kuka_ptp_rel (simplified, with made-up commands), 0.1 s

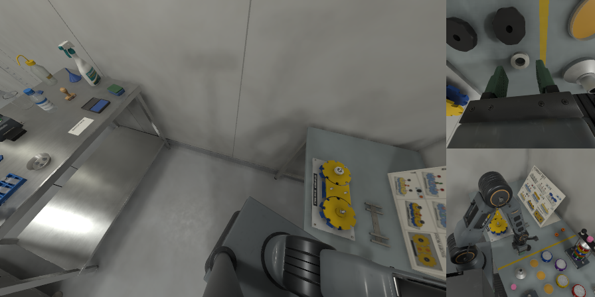R joints 74 29 138 1 13 1, 141 -279 898, 0 1 -100, -97 -26 0, 53. Torso joints 588. Base. Camera -3 204 1600, 43 28 -86, 55 -84 0

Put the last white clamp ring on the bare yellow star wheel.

PTP_REL {A1 0.10, A2 1.94, A3 -0.52, A4 0.13, A5 -1.42, A6 -0.23}
